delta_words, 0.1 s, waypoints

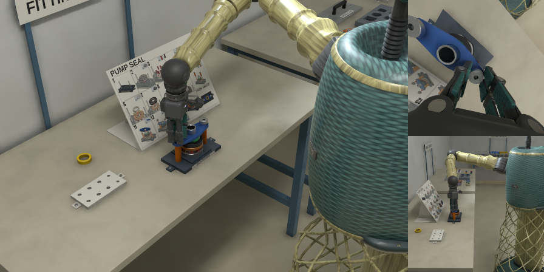R -86 993 1386, 0 100 0, -28 0 -96, 27. Base. Camera 1112, 0 58 81, 100 0 0

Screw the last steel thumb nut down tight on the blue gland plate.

R left 1 near 1 ccw 2 open 10
